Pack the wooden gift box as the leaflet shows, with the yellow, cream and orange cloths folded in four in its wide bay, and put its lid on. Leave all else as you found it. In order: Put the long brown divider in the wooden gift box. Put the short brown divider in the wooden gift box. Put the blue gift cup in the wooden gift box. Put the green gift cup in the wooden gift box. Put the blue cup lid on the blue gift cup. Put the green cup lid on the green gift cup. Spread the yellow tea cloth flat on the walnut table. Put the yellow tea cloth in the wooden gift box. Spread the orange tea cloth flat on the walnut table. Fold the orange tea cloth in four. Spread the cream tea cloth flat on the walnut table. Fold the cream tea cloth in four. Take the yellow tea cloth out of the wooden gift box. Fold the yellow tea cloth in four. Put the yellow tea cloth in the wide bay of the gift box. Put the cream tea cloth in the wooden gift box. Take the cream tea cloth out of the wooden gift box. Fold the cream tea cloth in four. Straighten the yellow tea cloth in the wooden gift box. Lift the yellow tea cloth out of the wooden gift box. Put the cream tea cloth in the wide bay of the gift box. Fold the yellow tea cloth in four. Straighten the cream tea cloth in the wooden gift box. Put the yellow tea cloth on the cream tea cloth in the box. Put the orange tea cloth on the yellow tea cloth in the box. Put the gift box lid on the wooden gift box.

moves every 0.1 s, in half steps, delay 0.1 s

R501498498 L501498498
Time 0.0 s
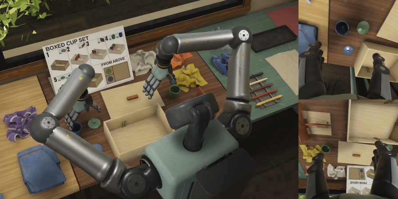C551 R531828535500600499417500445126t500425645i523574647m500574647r477574647e604751536 L447842497500600499583501556126t500576645i523426647m500426647r477426647e429762427

R501500498
L501500498
Re496496505 Le499494504
hold
Re497492508 Le496490505
Re497490508 Le495490506
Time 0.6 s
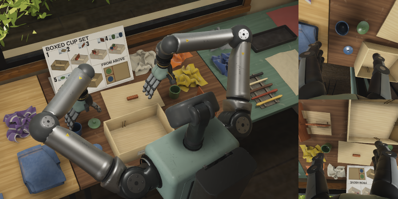C551 R531828535500600499417500445126t500425645i523574647m500574647r477574647e604749537 L447842497500600499583501556126t500576645i523426647m500426647r477426647e429760427

Re495486509 Le495488506
Re497486510 Le495488506
Re496484512 L501500498e494484508
Re496484512 Le494484508
R501500498e494482511 Le494482508
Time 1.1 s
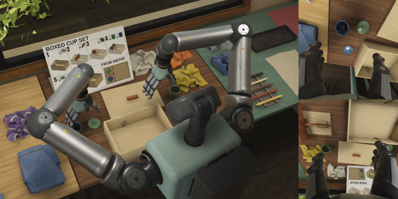C551 R531828535500600499417500445126t500425645i523574647m500574647r477574647e604745539 L447842497500600499583501556126t500576645i523426647m500426647r477426647e427755428

Re493482512 Le495482509
Re493480512 Le495480509
Re493482512 Le495482509
Re493482512 Le495482509
Re491482511 Le495482509
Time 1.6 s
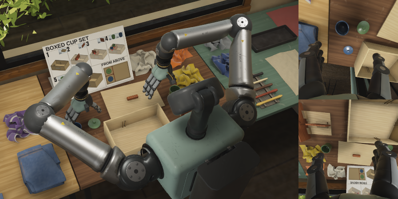C551 R531828535500600499417500445126t500425645i523574647m500574647r477574647e602740542 L447842497500600499583501556126t500576645i523426647m500426647r477426647e426751430

Re493480509 Le497482510
Re493482509 Le497482510
R500498497e493482509 Le497482510
Re491484508 Le497484510
Re491484508 Le499484512
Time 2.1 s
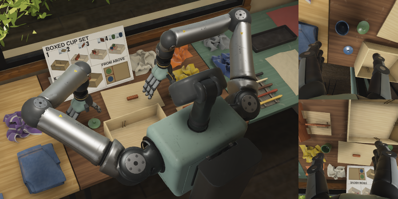C551 R531828535500600500417500445126t500425645i523574647m500574647r477574647e600734545 L447842497500600499583501556126t500576645i523426647m500426647r477426647e425745432

Re493484509 Le499484512
Re493482509 Le499484512
Re491482508 Le499482512
R501496498e492482507 Le501482511
Re492484507 L501496498e501484511
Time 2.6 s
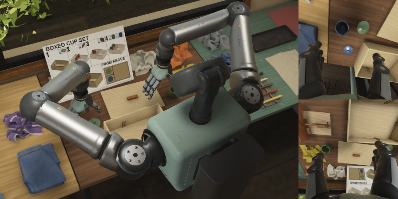C551 R531828535500600500417500445126t500425645i523574647m500574647r477574647e598729547 L447842497500600499583501556126t500576645i523426647m500426647r477426647e424739434

Re493488505 Le501488508
Re495490503 Le501492508
Re495494503 Le501496506
Re495496503 Le501496506
hold
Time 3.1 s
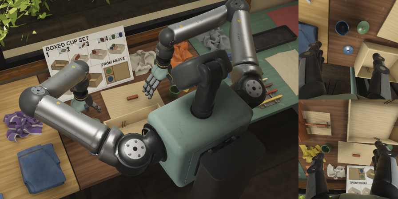C551 R531828535500600500417500445126t500425645i523574647m500574647r477574647e597726548 L447842497500600499583501556126t500576645i523426647m500426647r477426647e424737435

hold
hold
hold
R508498499t500502500i500498500m500498500r500498500
R517500501t500506500i500494500m500494500r500494500
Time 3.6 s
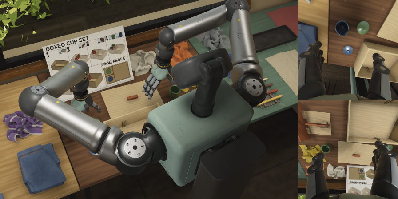C551 R532828535500600500417500445126t500425645i523573647m500573647r477573647e597726548 L447842497500600499583501556126t500576645i523426647m500426647r477426647e424737435

R525504504500502500500t500509500i500491500m500491500r500491500
R532506505t500511500i500490500m500490500r500490500
R542508508500504500500t500510500i500489500m500489500r500489500
R548508510t500508500i500489500m500489500r500489500
R549510508500504500500t500506499i500489499m500489499r500489499e548506500
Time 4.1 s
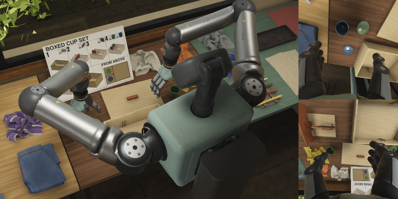C551 R541830537500600499415500447102t500439646i523558647m500558647r477558647e607728548 L447842497500600499583501556126t500576645i523426647m500426647r477426647e424737435

R549510508t500506499i500489499m500489499r500489499e545504497
R549510508502502501500t500506500i500489500m500489500r500489500
R548510510502504501500t500507499i500489500m500489500r500489500
R550510511500504500500t500509499i500489500m500489500r500489500
R550508511500504500500t500510500i500488500m500488500r500488500
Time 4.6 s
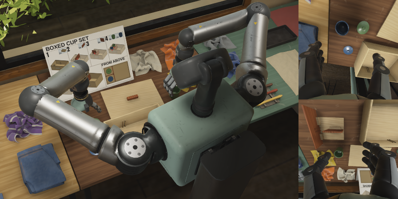C551 R554833540499600500414499450077t500447645i523542646m500542646r477542646e621731547 L447842497500600499583501556126t500576645i523426647m500426647r477426647e424737435

R551510510t500510500i500488500m500488500r500488500
R549510508500502500500t500510500i500489500m500489500r500489500
R547508509500504500500t500510500i500495500m500495500r500495500
R548508510501504498500t500510500i500496500m500496500r500496500e540508485
R549510508501504498500t500511500e541508484
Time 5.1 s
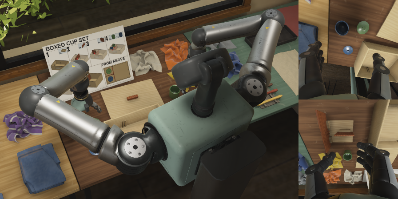C551 R567836543499600500412499452053t500459645i523530647m500530647r477530647e633735543 L447842497500600499583501556126t500576645i523426647m500426647r477426647e424737435

R548510510500504500500t500503500e542514482
R548510510500504500500t500513498i500492499m500492499r500492499
R549512508t500502500i500499500m500499500r500499500
R548514507501502498500t500504500i500501500m500501500r500501500
R542516508501504498500
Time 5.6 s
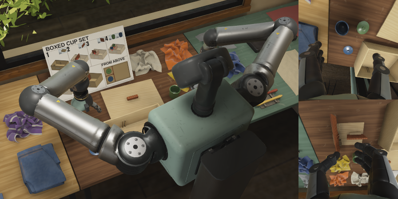C551 R580840546499600499411499455038t500470644i523525646m500525646r477525646e646739538 L447842497500600499583501556126t500576645i523426647m500426647r477426647e424736435

R538522507
R535526504e525530484
R529528502e520524488
R523528500e515522491
R514524501
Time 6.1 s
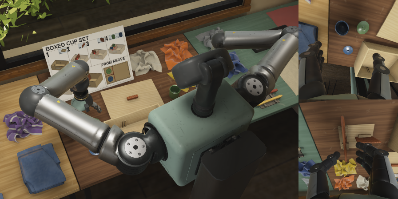C551 R590848548500600500410500456040t500470645i523528646m500528646r477528646e655746532 L447842497500600499583501556126t500576645i523426647m500426647r477426647e424737435

R513522500
R508516499
R507510498
hold
hold
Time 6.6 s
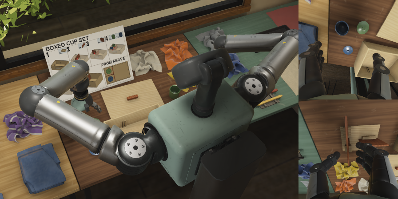C551 R593852548500600500410500456040t500470645i523528646m500528646r477528646e656748531 L447842497500600499583501556126t500576645i523426647m500426647r477426647e424737435

R500498497
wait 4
R499496494
hold
hold
hold
R500506497t500503500i500497500m500497500r500497500
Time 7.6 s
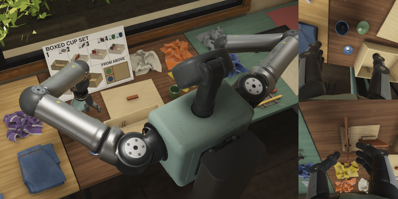C551 R593852548500600500410500456040t500470645i523528646m500528646r477528646e656748531 L447842497500600499583501556126t500576645i523426647m500426647r477426647e424737435

R500514497502502501500t500505500i500495500m500495500r500496500
R500524497r500496500
R498530499500502500500t500505500i500496500m500496500r500496500e491516508 Le500502503
R500536497t500502500i500499500m500499500r500499500e487518510
R500538497t500512497i500494499m500494499r500494499
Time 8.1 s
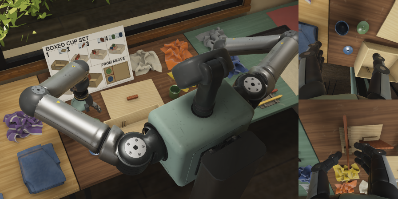C551 R593859547500600500410500457029t500475645i523523646m500523646r477523646e655751532 L447842497500600499583501556126t500576645i523426647m500426647r477426647e424737435

R498530499t500502500i500498500m500498500r500498500
R500524497500502500500t500507498i500496499m500496499r500496499
R500518497t500497502i500501501m500501501r500501501
R501514496t500497501e499512502
Rr500501501
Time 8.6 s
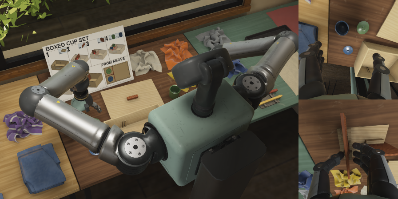C551 R593866548500600500409500458023t500479644i523520647m500520647r477521646e653754534 L447842497500600499583501556126t500576645i523426647m500426647r477426647e424737435

R501500498
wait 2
Rt500501500i500498500m500498500r500498500
Rt500504500i500494500m500494500r500495500
Rr500495500
Rt500504500i500494500m500494500r500495500
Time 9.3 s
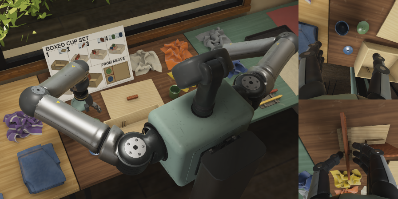C551 R593867548500600500409500458019t500480645i523517647m500517647r477518647e653754534 L447842497500600499583501556126t500576645i523426647m500426647r477426647e424737435

Rt500504500i500494500m500494500r500494500
Rt500504500i500494500m500494500r500494500
Rt500504501i500494500m500494500r500494500
Rt500504501i500494500m500494500r500494500
Rt500505500i500494500m500494500r500494500
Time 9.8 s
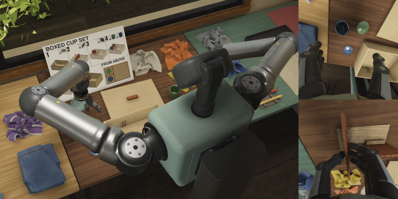C551 R593867548500600500409500458007t500485645i523509647m500509647r477510647e653754534 L447842497500600499583501556126t500576645i523426647m500426647r477426647e424737435

Rt500506500r500494500
Rt500504498i500497499m500497499r500498499
Rt500512495i500494497m500494497r500495497
Rt500519490i500490495m500490495r500491495
Rt500521489i500489495m500489495r500490495
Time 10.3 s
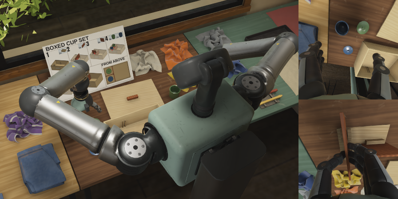C551 R593867548500600500409500458001t500487645i523506647m500506647r477507646e653754534 L447842497500600499583501556126t500576645i523426647m500426647r477426647e424737435

Rt500521489i500489495m500488495r500489495
hold
hold
R500486497
R500474497
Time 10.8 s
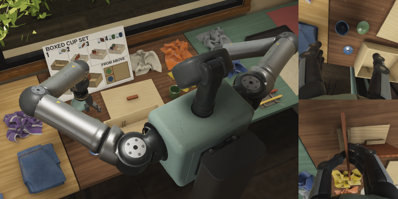C551 R593866548500600500409500458000t500488645i523506647m500506647r477506646e653754533 L447842497500600499583501556126t500576645i523426647m500426647r477426647e424737435

R501462498
R501450498
R501438498
R500428497
R500426497
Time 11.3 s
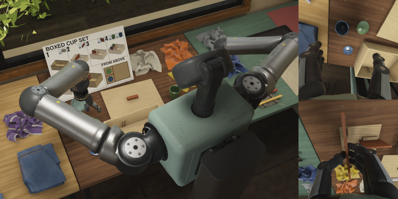C551 R593853548500600500409500458000t500488645i523506647m500506647r477506646e657752531 L447842497500600499583501556126t500576645i523426647m500426647r477426647e424737435

R497428495
R486442489500500500500
R469460481
R452478470
R440490463e447484542
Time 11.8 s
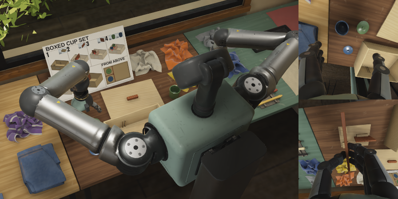C551 R588838545499600500409499458000t500488645i523506647m500506647r477506646e657749530 L447842497500600499583501556126t500576645i523426647m500426647r477426647e424737435

R434498461e436478546
R434498461e431472545
R435498459e427472541
R435498459t500520490i500488494m500488494r500490496
R435498459500498500500
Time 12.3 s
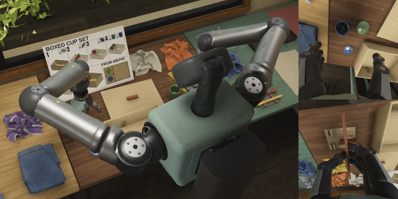C551 R568838534500600500409500458000t500488645i523506647m500506647r477506646e636742543 L447842497500600499583501556126t500576645i523426647m500426647r477426647e424737435

R434498458499498502500
R435498459e413476523
R435498459e407470518
R435498459e412482515
R435498459
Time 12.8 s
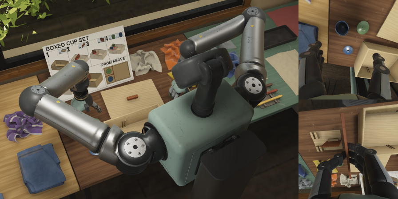C551 R550838523500600500409500458000t500488645i523505647m500506647r477507647e611737550 L447842497500600499583501556126t500576645i523426647m500426647r477426647e424737435

R437498460
R437498460500498500500
R437498460
R437498460
R437498460499500502500e423498488
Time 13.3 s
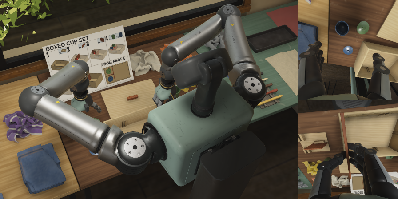C551 R532838513500600500410500457000t500488645i523505647m500506647r477507647e587737549 L447842497500600499583501556126t500576645i523426647m500426647r477426647e424737435

R437498460
R439498462e425494479
R438498459e421478471
R439498462i500489495m500487493r500489495e426482467
R440500463e434496468
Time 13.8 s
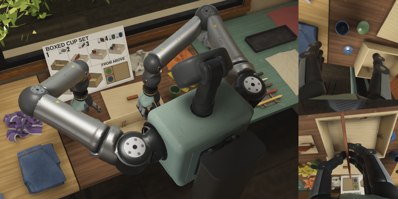C551 R516838504500600500410500457000t500488645i523505647m500506647r477507647e570734544 L447842497500600499583501556126t500576645i523426647m500426647r477426647e424737435

R446504465e443508473
R453506473
R462510477
R471510482
R480508487
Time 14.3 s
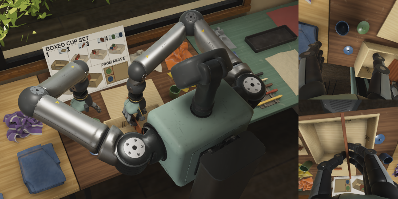C551 R501840496500600500410500457000t500488645i523505647m500506647r477507647e553736536 L447842497500600499583501556126t500576645i523426647m500426647r477426647e424737435

R486506492
R494502495
hold
hold
hold
hold
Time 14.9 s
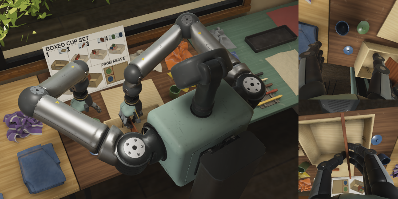C551 R499841495500600500410500457000t500488645i523505647m500506647r477507647e551737535 L447842497500600499583501556126t500576645i523426647m500426647r477426647e424737435

hold
R504498501500498500500
R506500502
hold
R503498500
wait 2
R504500501499502502500
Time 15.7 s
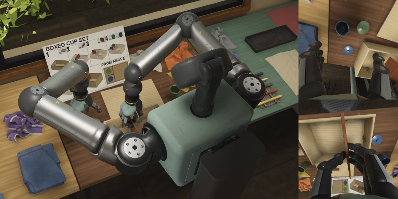C551 R499841495500600500410500456000t500488645i523505647m500506647r477507647e551737535 L447842497500600499583500556126t500576645i523426647m500426647r477426647e424737435

R504502501499502504500
R505504504498502506500
R505504504498502506500
R505506504498502506500
R503506505499502507500
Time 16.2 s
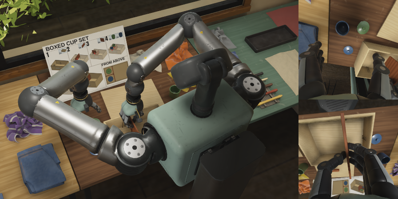C551 R499842496496600498409495458000t500488645i523505647m500506647r477507647e555739538 L447842497500600499583501556126t500576645i523426647m500426647r477426647e424737435

R505504504498502506500
R504502501499502504500
hold
R501498498499500502500
hold
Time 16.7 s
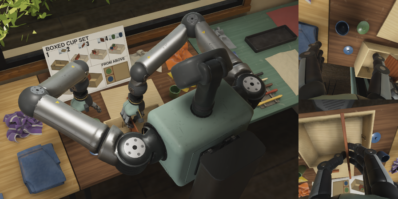C551 R500844497492600498409492459000t500488645i523505647m500506647r477507647e557740539 L447842497500600499583501556126t500576645i523426647m500426647r477426647e424737435

R503498500
hold
R503502500
R501504498
R502508497
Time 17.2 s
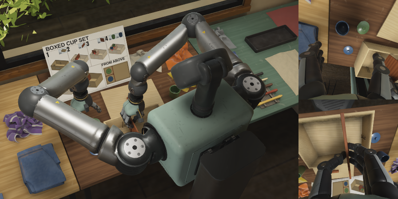C551 R499844497492600497409491459000t500488645i523505647m500506647r477507647e557740539 L447842497500600499583501556126t500576645i523426647m500426647r477426647e424737435

R504512498
R503514500t500519491m500486493
R503514500
R503512500
R501512498
